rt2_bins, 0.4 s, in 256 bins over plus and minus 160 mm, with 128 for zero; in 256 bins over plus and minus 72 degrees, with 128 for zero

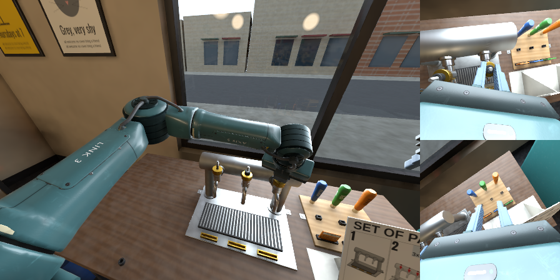R 498 -404 380, 49 -18 -85, -34 -94 1, 31. L 493 -111 281, 49 -18 -85, -36 -93 0, 18. Base. Head 15 30. Camera 116 24 606, 83 23 -51, 26 -96 0

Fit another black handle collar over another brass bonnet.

0 128 128 128 128 128 128 183 128 128 127 128 128 128 182 128 128 128 128 128
